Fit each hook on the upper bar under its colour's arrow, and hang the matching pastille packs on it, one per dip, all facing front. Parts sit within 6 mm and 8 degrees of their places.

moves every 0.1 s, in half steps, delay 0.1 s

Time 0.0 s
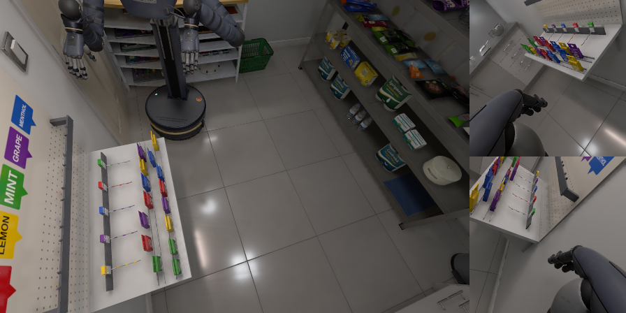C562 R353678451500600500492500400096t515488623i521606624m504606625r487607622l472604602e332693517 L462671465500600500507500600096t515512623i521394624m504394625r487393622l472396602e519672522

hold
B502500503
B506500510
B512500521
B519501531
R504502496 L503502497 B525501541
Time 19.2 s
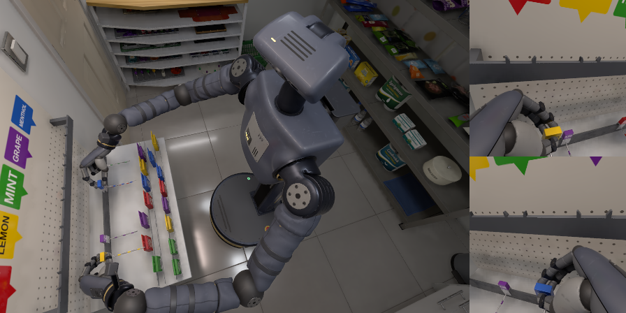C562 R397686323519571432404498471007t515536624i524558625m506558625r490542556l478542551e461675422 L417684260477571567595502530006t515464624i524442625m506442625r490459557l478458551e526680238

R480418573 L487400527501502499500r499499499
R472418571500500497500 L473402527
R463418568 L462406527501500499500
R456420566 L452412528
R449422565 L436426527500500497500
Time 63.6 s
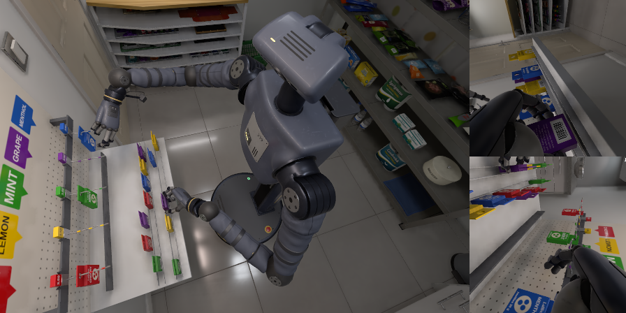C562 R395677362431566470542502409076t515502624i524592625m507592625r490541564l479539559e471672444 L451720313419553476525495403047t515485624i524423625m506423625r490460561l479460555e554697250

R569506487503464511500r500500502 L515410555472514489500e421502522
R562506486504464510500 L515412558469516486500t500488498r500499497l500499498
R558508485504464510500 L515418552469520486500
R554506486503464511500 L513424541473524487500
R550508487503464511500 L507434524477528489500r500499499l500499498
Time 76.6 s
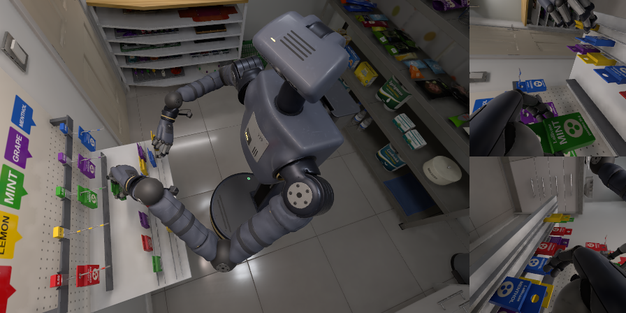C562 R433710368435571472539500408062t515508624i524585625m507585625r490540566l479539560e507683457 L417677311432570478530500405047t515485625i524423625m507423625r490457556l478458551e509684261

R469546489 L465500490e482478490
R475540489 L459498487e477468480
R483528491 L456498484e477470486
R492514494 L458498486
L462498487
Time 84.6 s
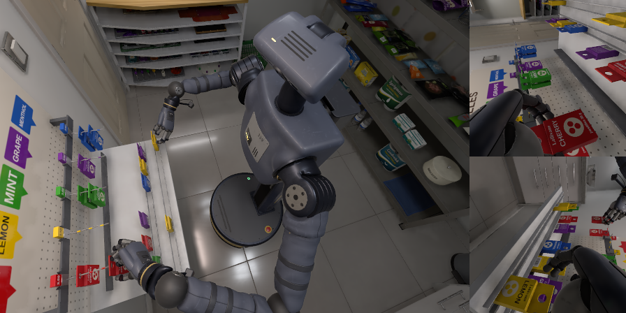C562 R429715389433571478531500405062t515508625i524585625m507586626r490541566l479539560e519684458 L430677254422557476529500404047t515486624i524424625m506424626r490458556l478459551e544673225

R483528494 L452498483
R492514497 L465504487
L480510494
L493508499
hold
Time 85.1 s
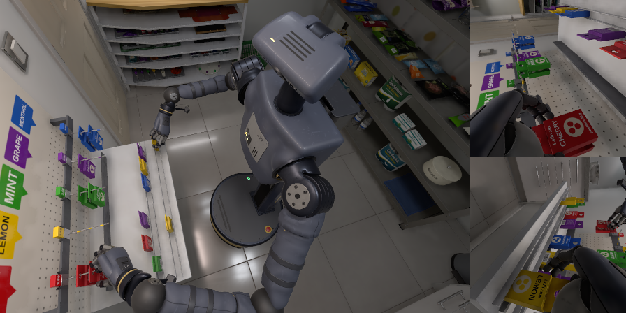C562 R425720388433571478531500405062t515508625i524585625m507586626r490541566l479539560e517686456 L421679251422557476529500404047t515486624i524424625m506424626r490458556l478459551e537673227

hold
hold
Rt500504500i500496500m500496500 L499500499t499490499i500504500m500504499r500499500
R500502500i500495500m500495500 L499502499t500497500i500502500m500502500
R499502499t500504500i500495500m500495500 L500502500t500501500i500499500m500499500r500501500
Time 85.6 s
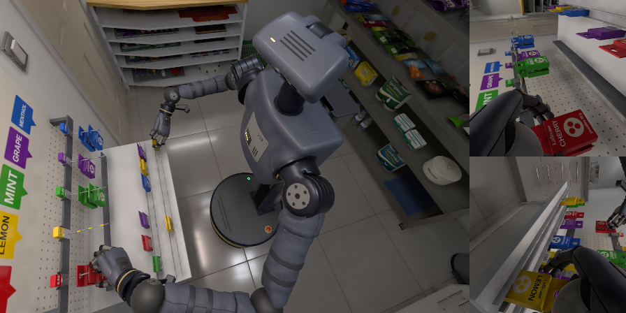C562 R426721388433571478531500405055t515512625i524581625m507582626r490541566l479539560e517686456 L421679251422557476529500404049t515487624i524423626m507423626r490457556l478459551e537674228

R499502499t500504500i500495500m500495500 Lt500502500i500498500m500498500r500501500
R497502500t500504500i500495500m500495500 L503502500t501503500i500497500m500497500
R497498500t500504500i500499500m500494500 L503500500t500504500i500496500m500496500
R500480497t500501500i500499500m500499500 L506498503t500511500i500488500m500487500r500500503l500500503
R501460490t500506499i500497500m500498499r500500499l500501499 L511496503t500509500i500488500r500501504l500501503
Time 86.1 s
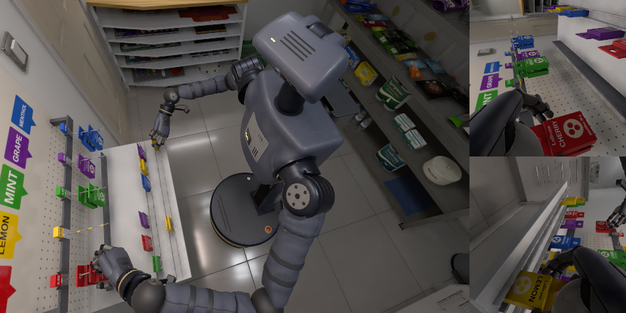C562 R425719388433571478531500405050t515513625i524578626m507577626r490541566l479539560e517686456 L421679251422557476529500404061t515493625i524417626m507416626r490458557l478459552e538674227

R504446465t500511498i499495499m500496498r500500497l501500497 L527494507r500501507l501502506
R509442435t500512498i499494499m500495498l501500497e470510484 L545490511501500499500t500501500
R511444412t500512499i499493499m500493499r500500497l501501497 L569484507501500490500r500500504l500500503
R513450400r500500497l501501497 L589484499504500482500l500500502
R512456395499500501500t501512499e449534443 L598494482507502476500r500500502
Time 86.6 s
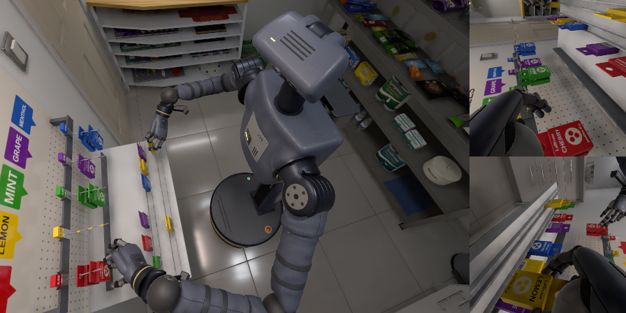C562 R427704367433571478531500405048t515514624i523577625m507577625r490541561l479540555e507688451 L439676252427564477529500404075t515498625i524408626m507408626r490459565l479460558e549670222

R510458397r500500497l500500498e446538429 L593508469507502473500
R509460395500500500500e442534419 L574514466506504477500l500500501
R507460394r500501497l500500498e441528412 L550514473506504483500
R504462394e442522405 L523510483
R502462394e444516401 L506504494
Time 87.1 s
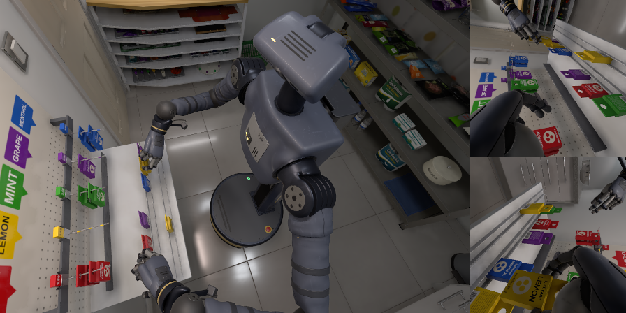C562 R429694339433571479530500405048t515514624i523577625m507577626r490541558l479540552e492697429 L453679246436575482527500404075t515498625i524408626m507408626r490460566l479461560e562661217

R500462395r500501498l500501499e446510398
R500462395e451502397
R499464394e456494397
R497464393e458484401
R499466394e444466421
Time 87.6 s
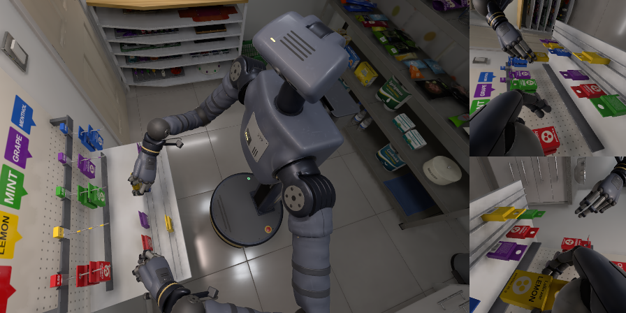C562 R429685313433571479531500405048t515514624i523577625m507577626r490542556l478541551e479696402 L453679246437575482527499404075t515498625i524408626m507408626r490460566l479461560e562661217

R497466395e428446442
R496468397e425434450
R495472401e432430452
R497478421e449440460
R497484443e466454472
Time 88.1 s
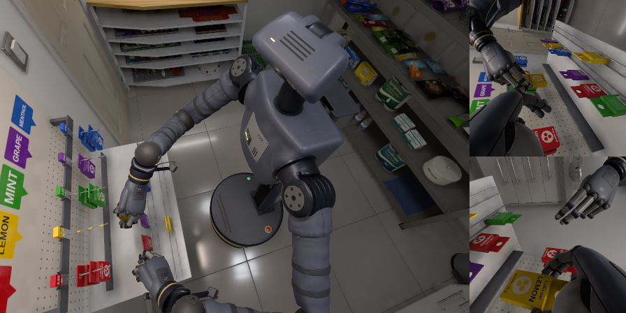C562 R428677285433571479531501405048t515514624i523577625m507577626r490542556l478541551e462680387 L453679246437575482527499404075t515498625i524408625m507408626r490460566l479461560e562661217

R499492473e483476486
R499498493e494492497 L501500501
hold
hold
R494506500499498499500
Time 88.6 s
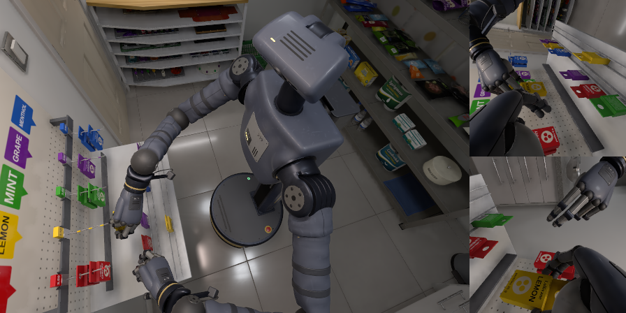C562 R428676283433571478531500405048t515514624i523577625m507577626r490542556l478541551e459677385 L453679246436575482527499404075t515498625i524408626m507408626r490460566l479461560e562661217

R486510497499496499500
R480508497
R479502496
R476498493
R469498489
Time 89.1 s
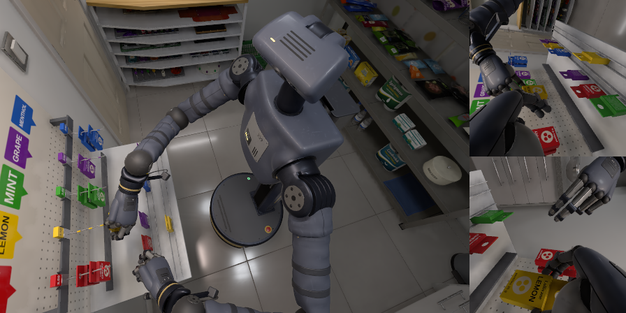C562 R423678282434571477533499405048t515514624i523577625m507577626r490542556l478541551e459675385 L453679246437575482527499404075t515498625i524408625m507408626r490460566l479461560e562661217

R459496487
R455498486
R452498486
R452498486
R452496486
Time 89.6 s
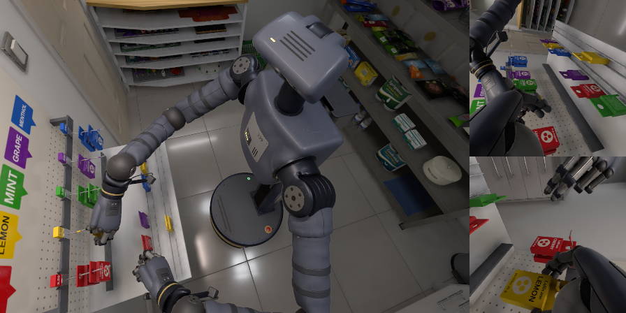C562 R411677278434571477533499405048t515514624i523577625m507577626r490542556l478541551e456670381 L453679246437575482527499404075t515498625i524408626m507408626r490460566l479461560e562661217

R456496487
R467504490
R482510496
R494508497
R500502500
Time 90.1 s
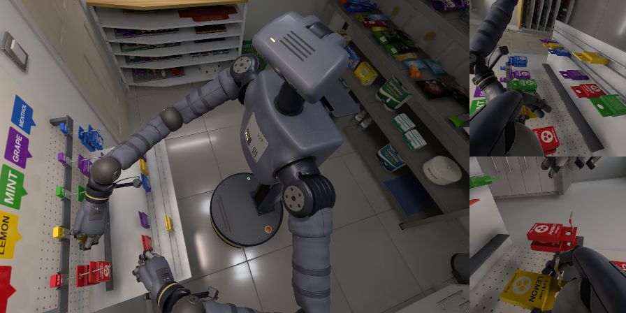C562 R403678275434571477533499405048t515514624i523577625m507577626r490542556l478541551e455667377 L453679246437575482527499404075t515498625i524408626m507408626r490460566l479461560e562661217

hold
hold
Rt500510499i500496500m499496499r500501500l500501500
R500502500t500503500i500499500m500498500
Rt500499500i500501500m500501500r500499500l500499500
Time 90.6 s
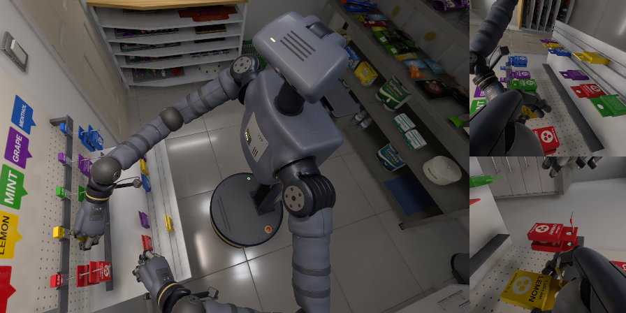C562 R403679275434571477533499405049t515513624i524577626m506577626r490543556l478542551e455667377 L453679246437575482527499404075t515498625i524408626m507408626r490460566l479461560e562661217

R501502501t500498500i500502500m500502500r500499500l500499500
Rt500497500i500503500m500503500
R501502501t500496500i500504500m500504500
R504500501t500496500i500506500m500507500r500500503l500500503
R511498503r500499504l501499503
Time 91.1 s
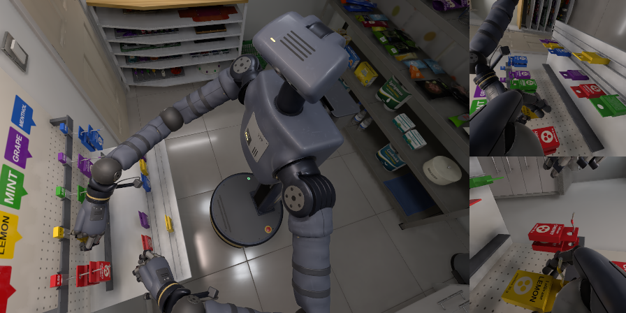C562 R404679275434571477533499405059t515509624i524582626m507582626r490542557l478541552e455668378 L453679246437575482527500404075t515498625i524408626m507408626r490460566l479461560e562661217

R525494509t500499500r500499507l501499506
R541490516
R561486521r499500504l500499504
R579488523500502503500l500500502
R593498523500504506500r500500502
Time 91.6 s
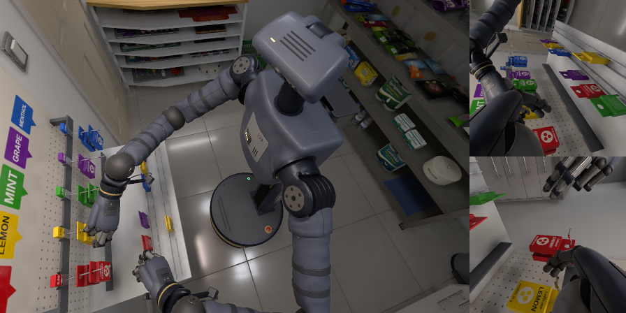C562 R417676279433570477532499405063t515508624i524585625m506586626r490540565l478539559e457673383 L453679246437575482527500404075t515498625i524408626m507408626r490460566l479461560e562661217

R598512521500504508500
R595530519500504508500
R589548519500504508500
R582560520499504510500
R578566521499502510500e558560530
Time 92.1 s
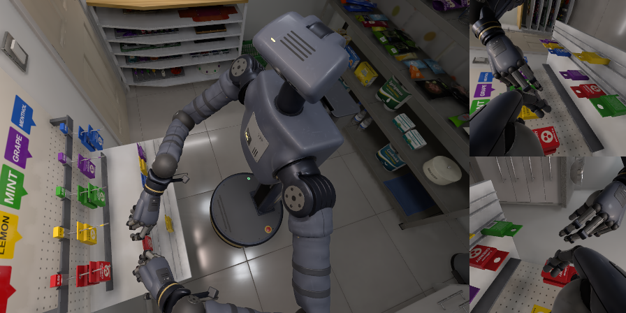C562 R441685285426564479528501404063t515508624i524585625m506586626r490540566l478539559e467686389 L453679246437575482527500404075t515498625i524408626m507408626r490460566l479461560e562661217

R576568523497500511500
R573570526497500511500
R571568528494498511500
R565566528494498511500
R549554524496498510500
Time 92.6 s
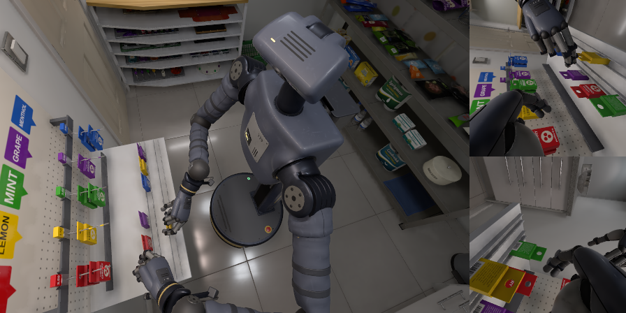C562 R461704293420555476529500404063t515508624i524585625m506586626r490540566l478539559e484699401 L453679246437575482527500404075t515498625i524408626m507408626r490460566l479461560e562661217

R535536516497496506500
R517518509
hold
R500502500
hold
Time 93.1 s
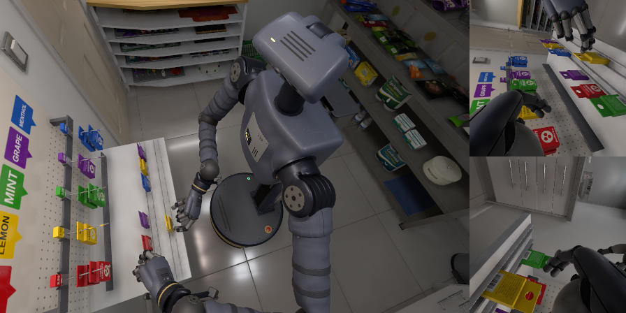C562 R464708294419553474530499405063t515508624i524585625m506586626r490540566l478539559e488701405 L453679246437575482527500404075t515498625i524408626m507408626r490460566l479461560e562661217

R499504501
R492518500500498500500
R483536500501494501500
R476556496500492500500
R472566494500492500500
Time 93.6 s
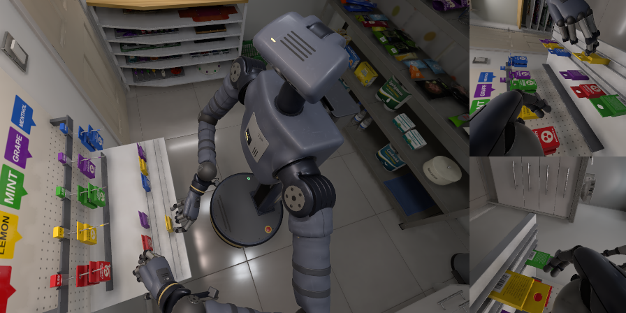C562 R462715293420553471534500406063t515508624i524585625m506586626r490540566l478539559e487700408 L453679246437575482527499404075t515498625i524408626m507408626r490460566l479461560e562661217

R475564494
R480552494
R486540494
R489530494
R494516497
